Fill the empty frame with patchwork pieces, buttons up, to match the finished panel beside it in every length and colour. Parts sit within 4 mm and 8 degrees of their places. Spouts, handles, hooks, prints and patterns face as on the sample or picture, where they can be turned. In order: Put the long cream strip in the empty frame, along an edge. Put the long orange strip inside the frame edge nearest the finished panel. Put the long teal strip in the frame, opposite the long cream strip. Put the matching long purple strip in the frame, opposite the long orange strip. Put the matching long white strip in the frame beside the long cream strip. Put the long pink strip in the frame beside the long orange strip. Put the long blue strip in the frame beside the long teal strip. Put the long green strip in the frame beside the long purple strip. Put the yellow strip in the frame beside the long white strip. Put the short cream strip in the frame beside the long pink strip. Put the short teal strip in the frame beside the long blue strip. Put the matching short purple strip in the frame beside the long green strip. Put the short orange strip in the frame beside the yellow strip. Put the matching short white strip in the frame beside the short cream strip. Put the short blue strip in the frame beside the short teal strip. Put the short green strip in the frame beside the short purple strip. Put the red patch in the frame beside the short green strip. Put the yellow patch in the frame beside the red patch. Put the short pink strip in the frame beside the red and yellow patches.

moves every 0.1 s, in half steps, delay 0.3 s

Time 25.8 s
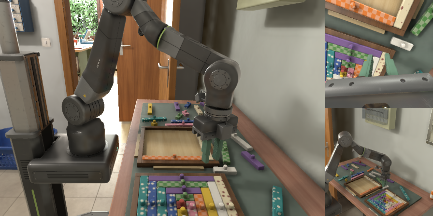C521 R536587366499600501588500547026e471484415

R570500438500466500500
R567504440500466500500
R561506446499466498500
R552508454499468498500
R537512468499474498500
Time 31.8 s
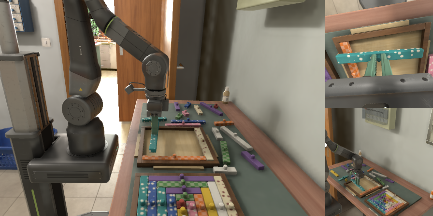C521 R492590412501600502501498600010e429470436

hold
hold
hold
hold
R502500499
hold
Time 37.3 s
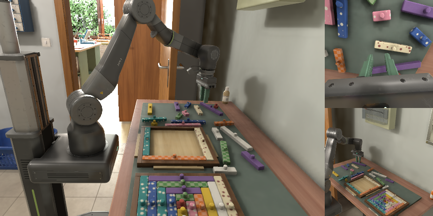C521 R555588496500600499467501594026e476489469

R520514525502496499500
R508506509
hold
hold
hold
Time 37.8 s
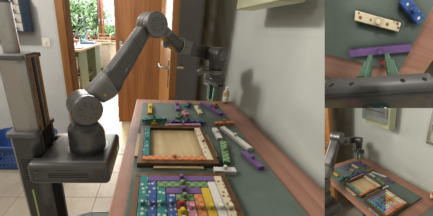C521 R567591511499600500460500592026e487500478

hold
hold
R496498498
R495498496
hold
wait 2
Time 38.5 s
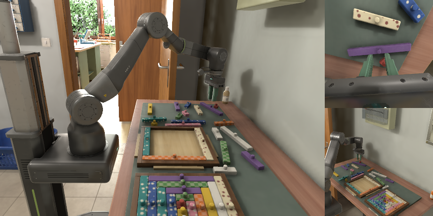C521 R567591511500600500460500592026e487501478

R499512498500498500500
R499526498
R496534498
R496534498
R496526498
R499516498
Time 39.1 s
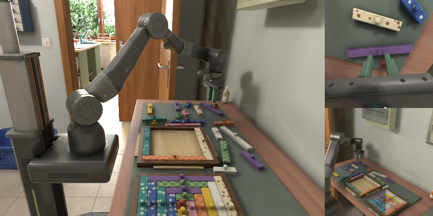C521 R567594511500600500459500591026e487502479

R499508498
hold
hold
R498498497500500500482
hold
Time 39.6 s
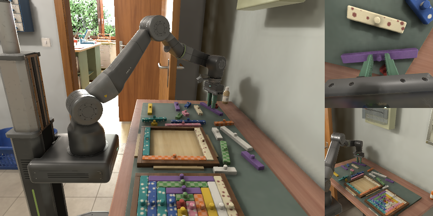C521 R567601511500600500459500591026e489503480

hold
hold
R497498499
hold
hold
hold
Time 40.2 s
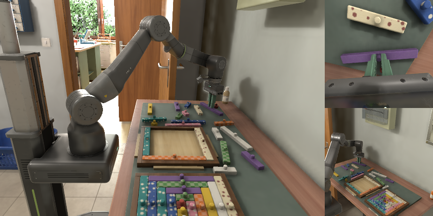C521 R567601511500600500459500591010e489504480

R499488498
R499478498
R498468497
R497462495502498499500
R489462486501490497500
R477468470499482498500
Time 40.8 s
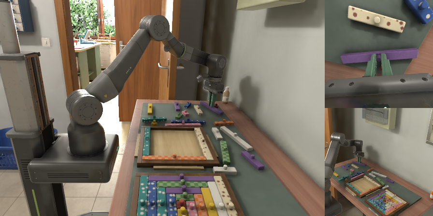C521 R567599511500600500459500591010e488503480

R461474451500476500500
R451482436500470500500
R442488425499466498500
R440492422497466499500
R439496420497466499500
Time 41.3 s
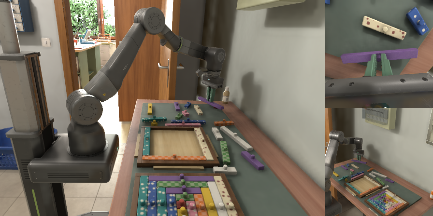C521 R563591505501600500448500586010e482495474

R439498420499468498500
R437498421499468498500
R437498421499466498500
R439498420497466499500
R439498420497466499500
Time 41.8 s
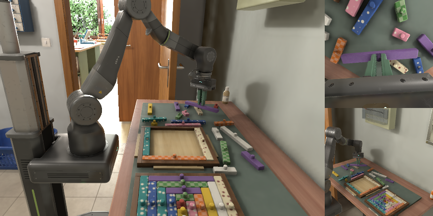C521 R547589484502600500424502565010e469483462

R437498421500466500500
R437500421500468500500
R439500423497468499500
R440502424497466499500
R445506430499466498500
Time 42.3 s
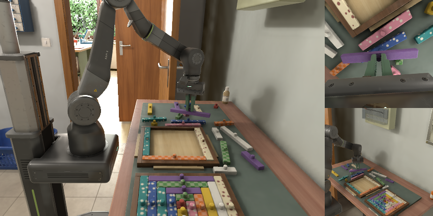C521 R530589462504600500407503536010e454475450

R453508439499468498500
R468510459497474499500
R481510477498482501500
R491506489498490501500
hold
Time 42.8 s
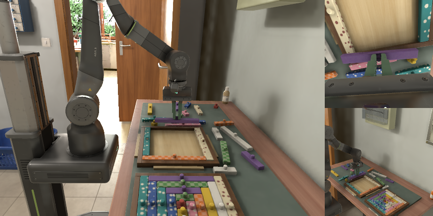C521 R515590442505600501400505505010e442471442

hold
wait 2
R500500500
R501500502
R501500502
hold
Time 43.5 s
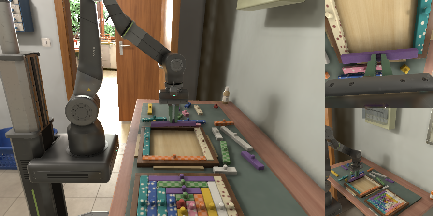C521 R512592439505600500400505497010e441471441

R500500500
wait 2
R499508498
R499516498
R499518498
R498516501
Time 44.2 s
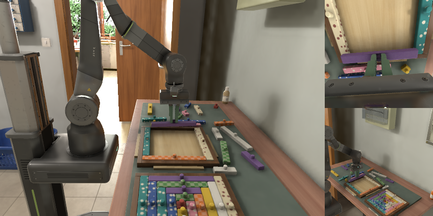C521 R512592440505600500400505497010e442471441

R496510500
R493506500
R494506499501500502500
R498508501500500504500
R501510502500500507500
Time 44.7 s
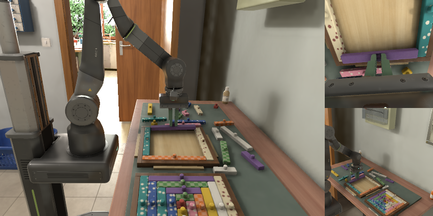C521 R512596439504600500400504497010e444472442

R502512503
R500510504499500503500
R498506504501500502516
hold
R500502500
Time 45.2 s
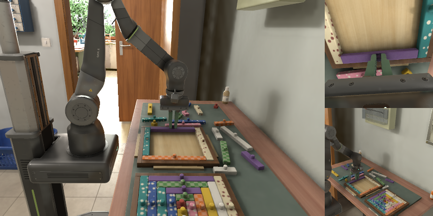C521 R512599440501600500400501497010e448473443

hold
hold
hold
hold
hold
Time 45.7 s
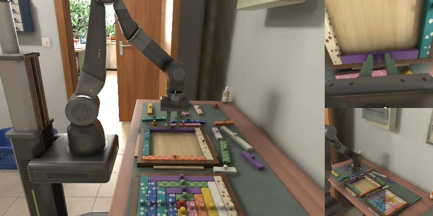C521 R512600440500600500400500497026e449473443

R498484501
R500466500500502500500
R508458498500510500500
R521456496500518500500
R541464494500528500500
R553474491500534500500
R562484490500536500500
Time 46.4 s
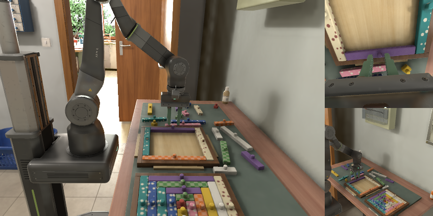C521 R513594440500600500400500500026e445472442

R566490490500536500500
R566496490500536500500
R566500490500536500500
R566500490500536500500
R565500491499538498500
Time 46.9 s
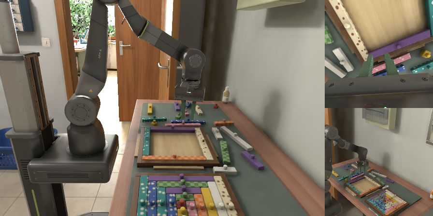C521 R528587438500600500405500531026e453474442

R565500491499538498500
R565498491500536500500
R566498490500536500500
R565500488500536500500
R565502491499536498500
